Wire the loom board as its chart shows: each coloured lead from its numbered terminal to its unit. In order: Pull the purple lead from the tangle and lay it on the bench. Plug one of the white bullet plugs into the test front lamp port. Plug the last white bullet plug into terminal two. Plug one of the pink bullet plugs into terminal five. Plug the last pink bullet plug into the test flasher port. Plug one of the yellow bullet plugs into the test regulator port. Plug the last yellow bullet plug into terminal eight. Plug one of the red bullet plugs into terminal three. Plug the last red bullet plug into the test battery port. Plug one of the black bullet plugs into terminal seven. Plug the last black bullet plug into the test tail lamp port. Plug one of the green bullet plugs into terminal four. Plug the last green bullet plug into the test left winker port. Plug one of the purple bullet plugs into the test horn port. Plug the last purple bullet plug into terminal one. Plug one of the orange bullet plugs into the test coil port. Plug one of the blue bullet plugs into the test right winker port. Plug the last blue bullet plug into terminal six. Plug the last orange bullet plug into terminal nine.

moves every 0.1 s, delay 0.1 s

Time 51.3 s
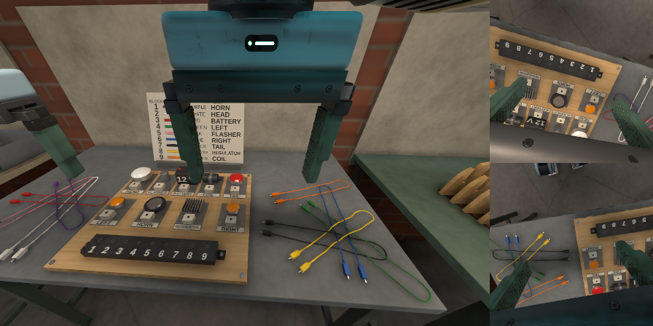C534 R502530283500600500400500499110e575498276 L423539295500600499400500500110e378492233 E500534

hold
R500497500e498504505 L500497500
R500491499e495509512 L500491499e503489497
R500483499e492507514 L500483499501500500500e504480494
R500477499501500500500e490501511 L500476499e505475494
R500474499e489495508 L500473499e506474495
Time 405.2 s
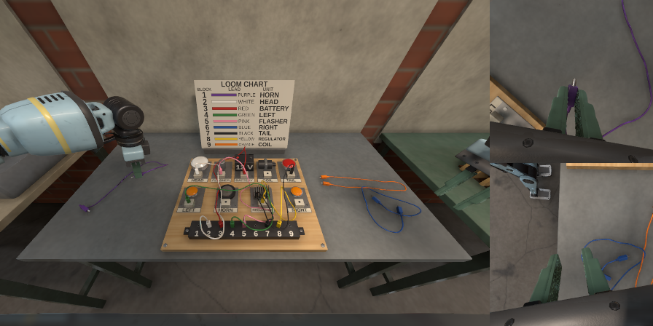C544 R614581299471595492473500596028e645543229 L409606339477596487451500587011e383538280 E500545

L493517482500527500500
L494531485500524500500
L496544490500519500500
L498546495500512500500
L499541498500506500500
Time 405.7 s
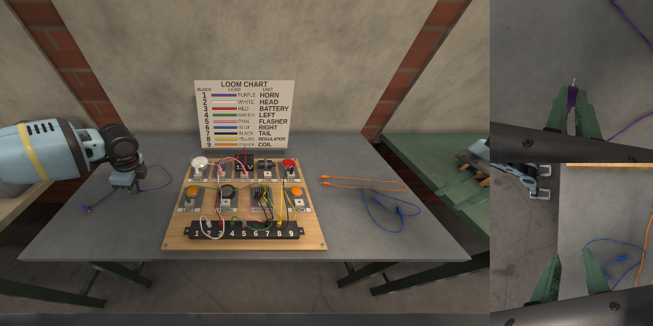C544 R614582299471595492473500596028e645543229 L406620331474596499495500600011e375543274 E500545

L500533499500503500500e504512504
L500524500e504507504
L500513500
L500504500500500500517
L500500500
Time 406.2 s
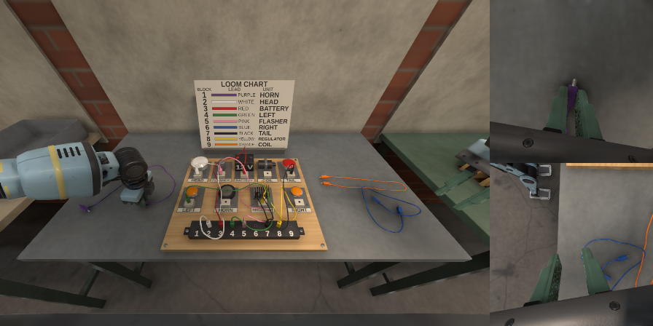C544 R614581299472596492473500596028e645543229 L406635330474597500501500600011e377549275 E500545

L500500500
hold
L500498500
L500493500
L500487500
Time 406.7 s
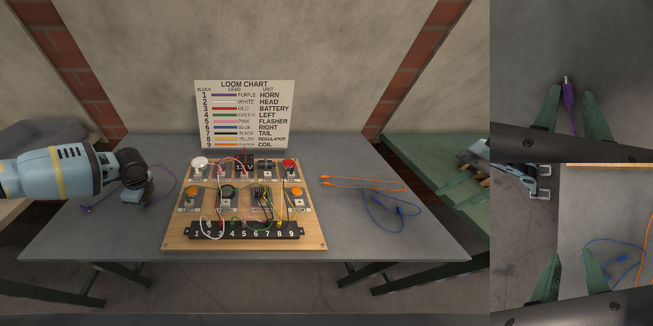C544 R614581299472596492473500596028e645543229 L406635330474597500501500600028e377549275 E500545

L500479500
L500475500
L500478500
L500484500
L500492500
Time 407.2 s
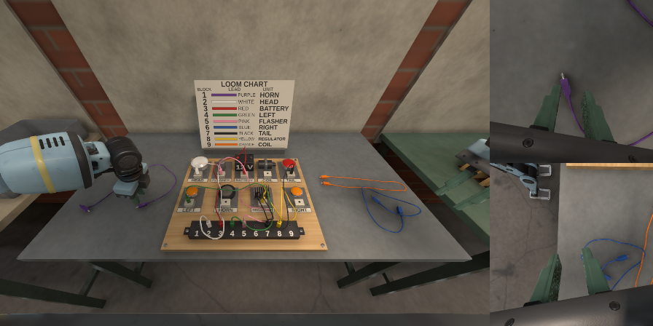C544 R614581299472595492473500596028e645543229 L406625330474597500501500600028e375545273 E500545

L500497500
hold
hold
L501497501500497503500
L503494502500493508500
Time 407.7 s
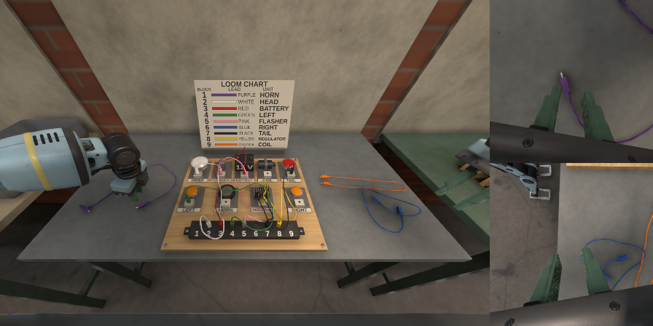C544 R614581299472596492473500596028e645543229 L406622330474596500501500600028e374544273 E500545

L508494504499489515500e525493524
L512497505497485520500
L515499506496483522500
L515502505494483522500
L514504504493483521500
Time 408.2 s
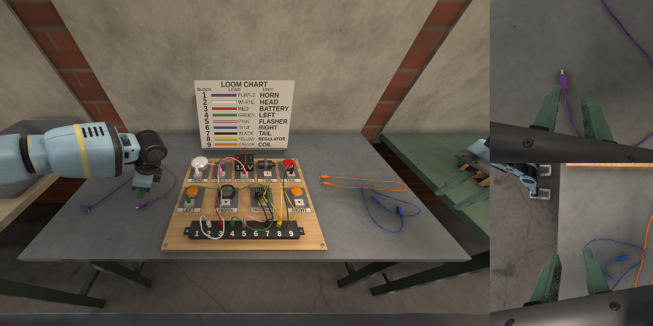C544 R614582299472596492473500596028e645543229 L410620332449585489479500598028e390543286 E500545

L514506503493484520500
L511508502494488515500
L507509501496493510500
L502506500498497505500
hold
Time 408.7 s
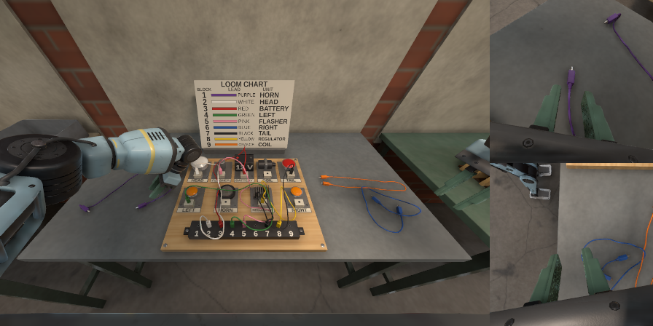C544 R614582299472596492473500596028e645543229 L417624334431564466456500590028e414553297 E500545

hold
hold
L491503496500499500500
L482507492499498501500
L475511488499497501500
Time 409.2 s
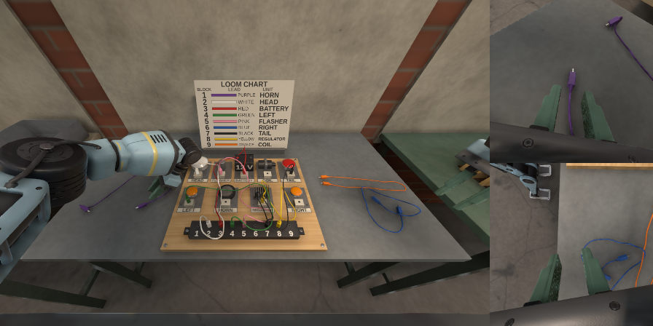C544 R614582299471595492473500596028e645543229 L414625333431563464454500589028e413554297 E500545

L474513487499497501500e484503495
L480515490499497501500
L490516495
L496513498
L499507500
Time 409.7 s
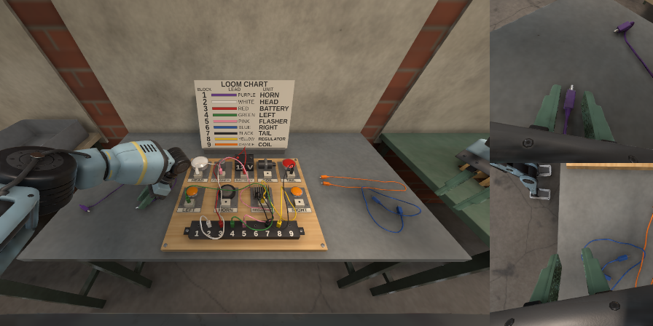C544 R614581299472595492473500596028e645543229 L405632328431561460450501587028e408557294 E500545

L500503500
hold
hold
L500500500500500500472
hold
hold
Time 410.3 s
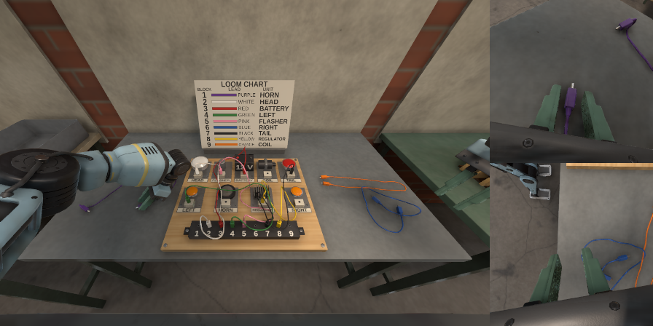C544 R614581299472596492473500596028e645543229 L405634328431561460451501587025e408559294 E500545

hold
hold
hold
L500490500502499499500
L499478500503499496500
L497461501504498493500
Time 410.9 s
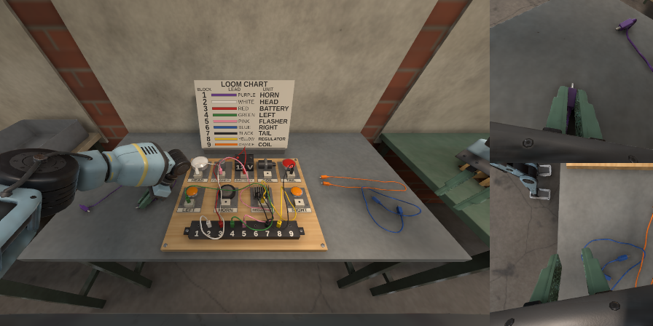C544 R614581299472595492473500596028e645543229 L405632328432562461450500587011e407557294 E500545

L497450500505497490500e469463487
L496441500508495487500e465458482
L496438500509494486500e465462477
L495437501511494484500e465463471
L494437502512494482500e469462469
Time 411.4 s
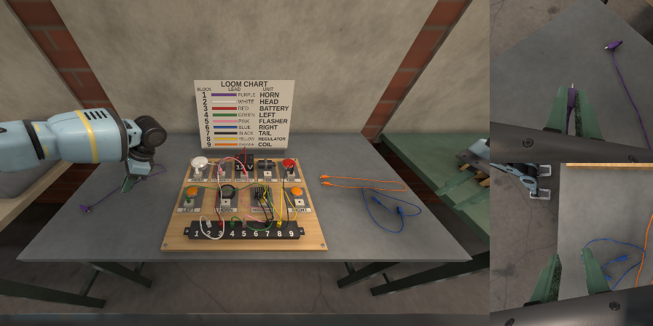C544 R614581299471595492473500596028e645543229 L403605328448578466445500583011e390539286 E500545

Re500500500 L494439501514493481500e470469466
L494437502516492479500e470478463
L493437502517492479500e472486463
L492436503518493480500e477488466
L492435504519493480500
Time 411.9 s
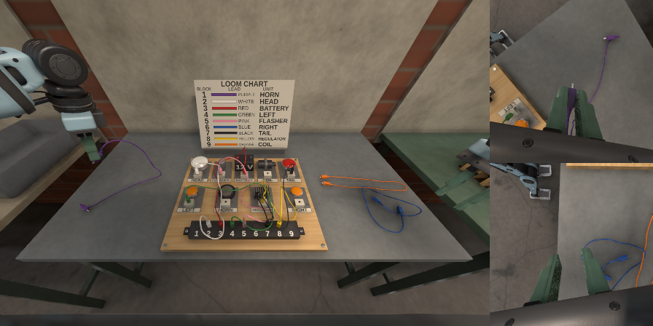C544 R614581299471595492473500596028e645543229 L400571329484598486434500575011e374524267 E500545

L492435504519492480500
L492435504519492481500
L491433504520492482500
L491432504521492483500
L491432504522492483500
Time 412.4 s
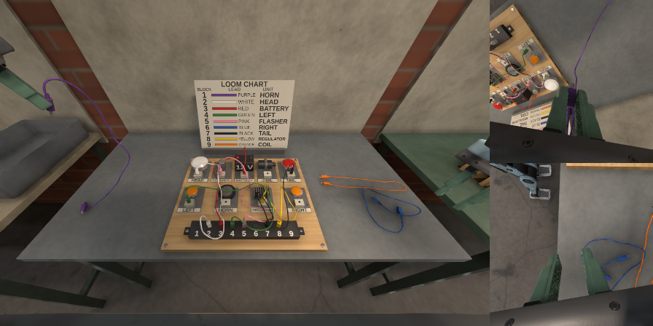C544 R614582299471595492473500596028e645543229 L395536331519596522424500565011e366521253 E500545

L490432504522493484500
L490433504522493485500
L490438504520493486500
L491448503517494489500e500499499
L494462502513496492500e500502501
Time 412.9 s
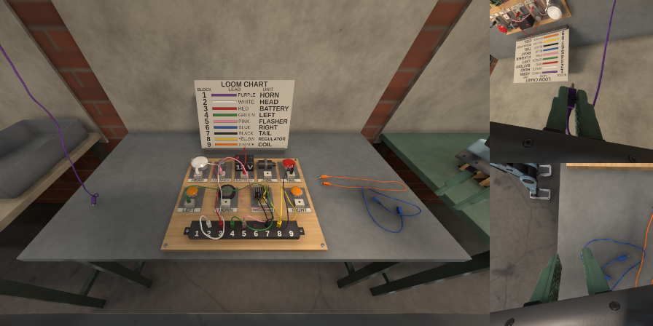C544 R614582299472595492473500596028e645543229 L391501333539571559416500555011e364519248 E500545

L496475502509497495500e500502500
L498488501e501501501
L500496500502499499500e500501501
Le499501499
L500500500500500500500
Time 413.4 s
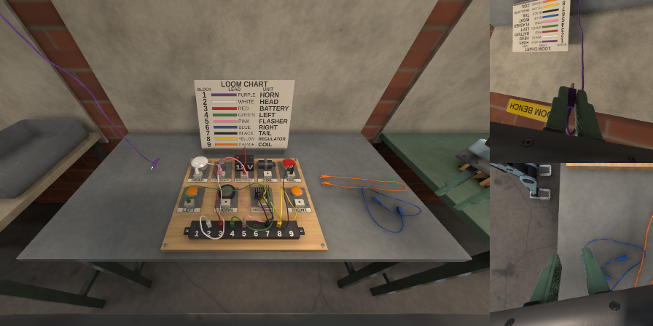C544 R614581299472596492473500596028e645543229 L389488333541558570414500551011e364519248 E500545

hold
hold
L500501500
hold
hold
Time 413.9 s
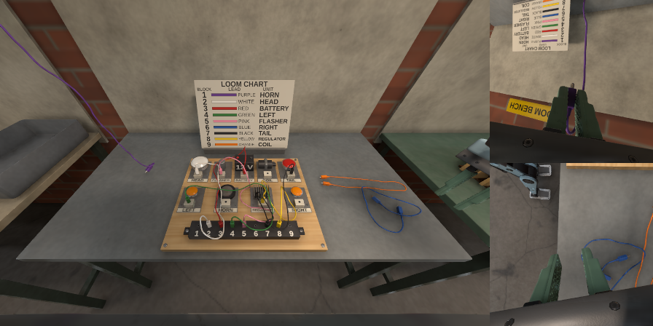C544 R614581299472596492473500596028e645543229 L389489333541558570414500551011e364519248 E500545

hold
hold
hold
hold
hold
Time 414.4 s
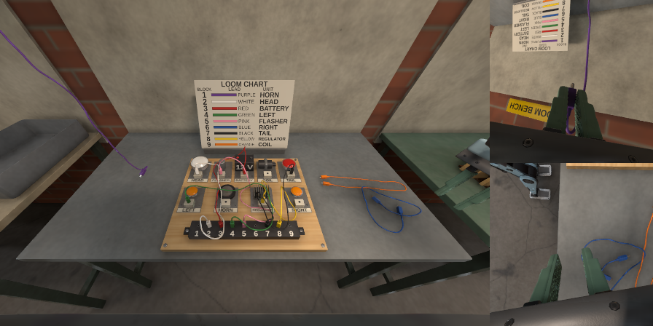C544 R614581299472596492473500596028e645543229 L389489333541558570414500551011e364519248 E500545

hold
hold
hold
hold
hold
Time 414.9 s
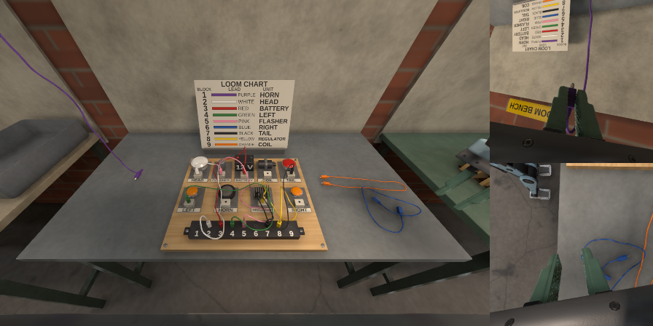C544 R614581299472596492473500596028e645543229 L389489333541558570414500551011e364519248 E500545

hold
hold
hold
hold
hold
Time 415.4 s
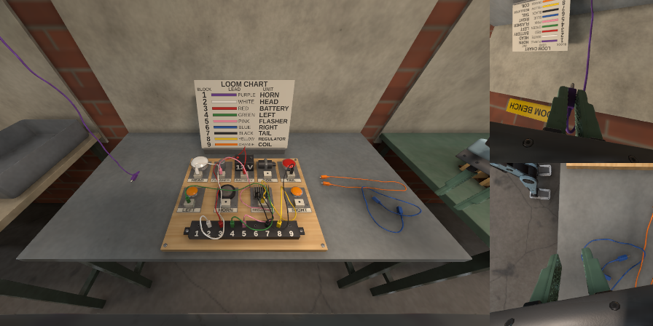C544 R614581299472596492473500596028e645543229 L389489333541558570414500551011e364519248 E500545

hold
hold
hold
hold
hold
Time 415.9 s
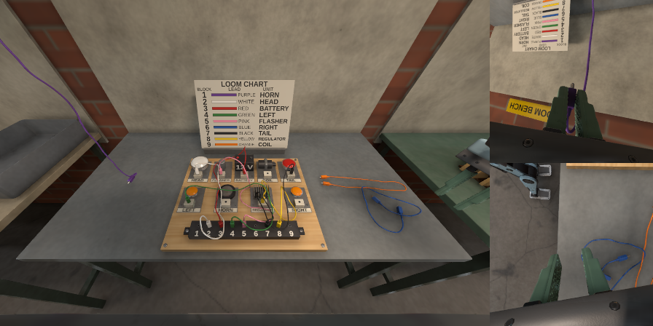C544 R614581299472596492473500596028e645543229 L389489333541558570414500551011e364519248 E500545

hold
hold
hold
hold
L510502500500499500500
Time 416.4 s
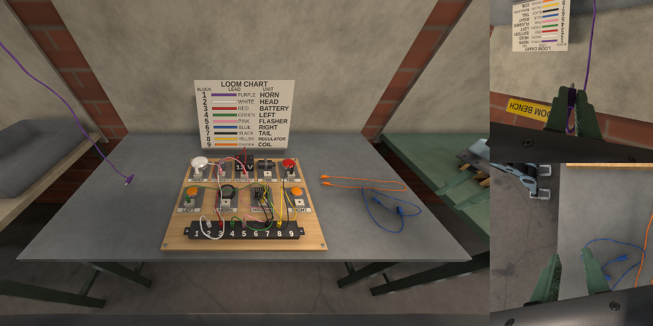C544 R614581299472596492473500596028e645543229 L389489333541558570414500551011e364519248 E500545

L522504499499498501500
L538507497497496501500
L552510496497494501500
L559513496497493502500e505493506
L562515496496494502500e508490509
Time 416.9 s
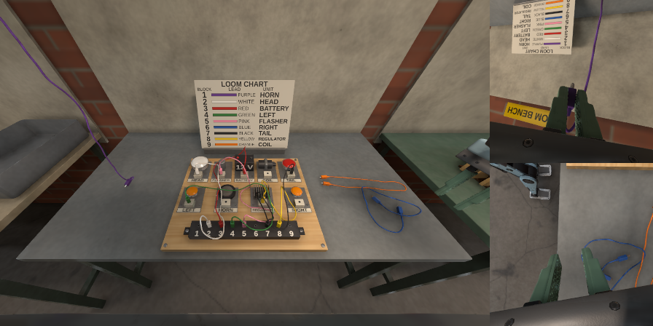C544 R614581299472596492473500596028e645543229 L403492332536561571411500545011e364519249 E500545

L561518496496494501500e511488513
L560524496496493501500e513488515
L557528496496493501500
L555534495495493501500
L551540496496493500500
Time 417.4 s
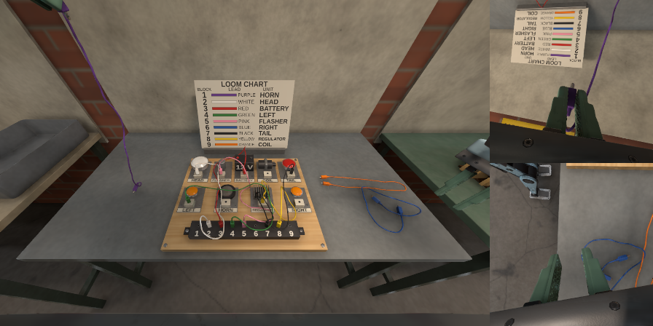C544 R614581299472596492473500596028e645543229 L435503330524566571405499533011e370513256 E500545

L547544497496494500500e518493520
L542549497496494500500
L538552496496494501500
L533557497496495501500
L528558498497495500500e518508523
